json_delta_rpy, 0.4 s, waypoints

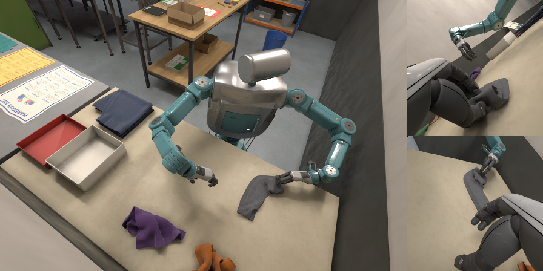R 580 -189 917, 0 0 -100, -7 100 0, 59, tips 15 10 124, 21 84 125, 4 84 125. L 495 197 826, 13 -61 -79, -17 77 -62, 9, tips 17 -40 120, 21 -61 123, 4 -67 124. Base. Camera 928 -207 1684, -62 0 -79, -9 99 7

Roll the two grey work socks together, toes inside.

{"right": {"position": {"x": 0.0, "y": 0.0, "z": -0.5}, "thumb": {"thumb_x": 0.1, "thumb_y": -0.3, "thumb_z": 0.0}, "index": {"index_x": 0.0, "index_y": -0.5, "index_z": 0.0}, "middle": {"middle_x": 0.1, "middle_y": -0.5, "middle_z": 0.0}}, "left": {"position": {"x": 0.8, "y": -0.7, "z": -3.2}, "grip": 0.00, "thumb": {"thumb_x": 0.2, "thumb_y": -8.6, "thumb_z": -2.1}, "index": {"index_x": 0.1, "index_y": 6.9, "index_z": -0.7}, "middle": {"middle_x": 0.0, "middle_y": 6.0, "middle_z": -0.3}}, "base": {"forward": 0.0, "left": -0.2, "turn_left": 0.0}}
